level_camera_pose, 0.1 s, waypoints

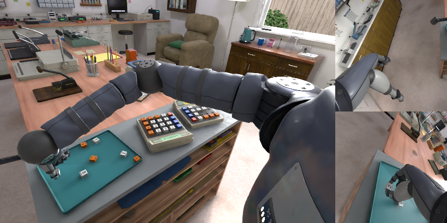R -327 486 364, 0 100 0, -49 0 87, 6, tips 15 33 124, 15 63 125, 7 44 69, -10 40 61, -21 40 55. L -258 240 -26, 0 100 0, 98 0 -19, 96, tips 15 12 123, 21 -106 124, 4 -106 125, -13 -107 122, -28 -104 102. Base. Camera 534, 3 55 84, 100 -6 0
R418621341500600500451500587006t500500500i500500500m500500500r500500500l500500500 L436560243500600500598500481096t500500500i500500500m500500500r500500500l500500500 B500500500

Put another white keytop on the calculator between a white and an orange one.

R421618343500600500457500590000t501514496i502488496m500500498 L436560244 B500500501
